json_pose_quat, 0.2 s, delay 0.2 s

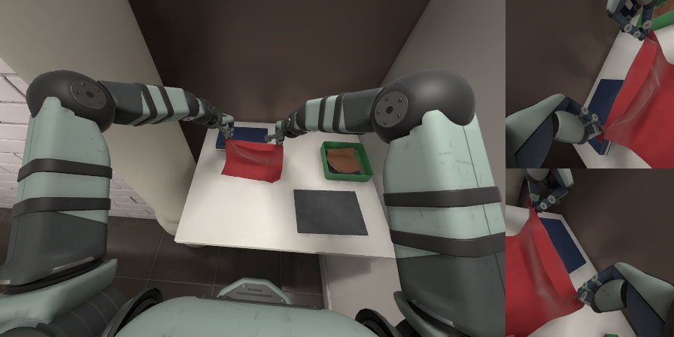R 625 -52 151, 0 0 -100, 97 22 0, 0, tips 14 35 104, 20 40 105, 5 37 104, -8 36 47. L 644 140 148, 0 0 -100, -92 38 0, 0, tips 12 -33 105, 21 -40 105, 5 -38 104, -8 -36 47. Base. Head 5 54. Camera 129 7 670, 58 5 -82, 8 -100 0
{"right": {"position": [0.625, -0.052, 0.151], "rotation": [0.001, -0.623, -0.782, 0.000], "gripper": 0.000, "thumb": [0.014, 0.035, 0.104], "index": [0.020, 0.040, 0.105], "middle": [0.005, 0.037, 0.104], "ring": [-0.008, 0.036, 0.047]}, "left": {"position": [0.644, 0.140, 0.148], "rotation": [0.001, 0.557, -0.831, 0.002], "gripper": 0.000, "thumb": [0.012, -0.033, 0.105], "index": [0.021, -0.040, 0.105], "middle": [0.005, -0.038, 0.104], "ring": [-0.008, -0.036, 0.047]}, "base": [0.000, 0.000, 0.000], "head": [0.080, 0.949]}

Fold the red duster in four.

{"right": {"position": [0.639, -0.054, 0.127], "rotation": [0.003, -0.631, -0.776, -0.001], "thumb": [0.017, 0.064, 0.087], "index": [0.015, 0.025, 0.097], "middle": [0.003, 0.024, 0.095], "ring": [-0.008, 0.035, 0.048]}, "left": {"position": [0.660, 0.139, 0.122], "rotation": [-0.002, 0.555, -0.832, 0.004], "thumb": [0.017, -0.066, 0.086], "index": [0.013, -0.024, 0.096], "middle": [0.003, -0.026, 0.096]}}
